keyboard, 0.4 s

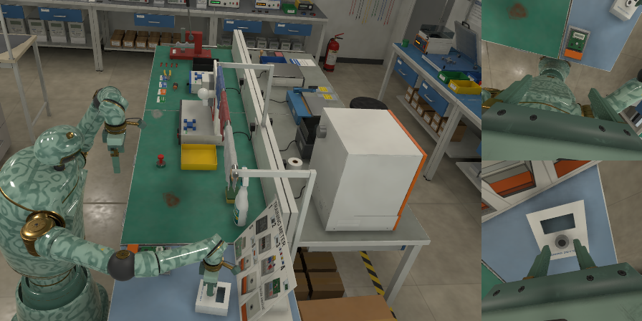R 9 1223 915, 1 100 1, -9 1 -100, 45. L -344 853 1141, 0 100 0, 12 0 -99, 110. Base. Camera 2107, 6 58 81, 100 -9 0

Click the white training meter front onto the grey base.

R> f4
